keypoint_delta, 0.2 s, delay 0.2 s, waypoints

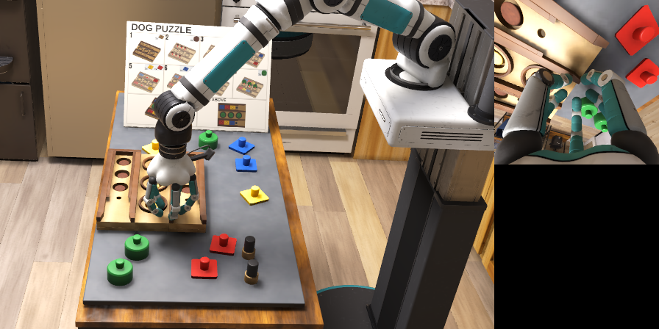R -89 947 1264, -1 100 0, -32 0 -95, 34, tips 0 -25 147, 24 -7 147, 14 20 146, -15 20 147, -24 -8 147. Base. Camera 1033, 5 54 84, 100 -9 0

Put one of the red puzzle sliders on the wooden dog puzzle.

R559500420502500500502500500t500500500i499500499m500499500r500501500l501500500 B500501500
